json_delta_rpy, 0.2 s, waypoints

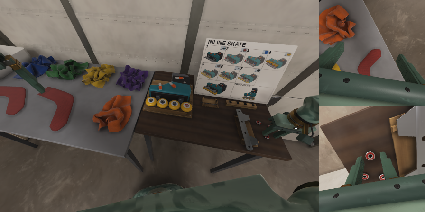R 282 -541 835, 0 1 -100, 42 91 1, 35. L 398 320 1109, 0 0 -100, -45 89 0, 110. Base. Camera 159 -12 1316, 60 -10 -80, -16 -99 0

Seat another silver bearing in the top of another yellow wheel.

{"right": {"position": {"x": -1.2, "y": -4.3, "z": -3.3}, "rotation": {"roll": -0.5, "pitch": 0.1, "yaw": -0.1}}, "left": {"position": {"x": 0.6, "y": 0.5, "z": -0.5}, "rotation": {"roll": 0.0, "pitch": 0.1, "yaw": 0.0}}, "base": {"forward": -0.1, "left": 0.1, "turn_left": 0.0}}
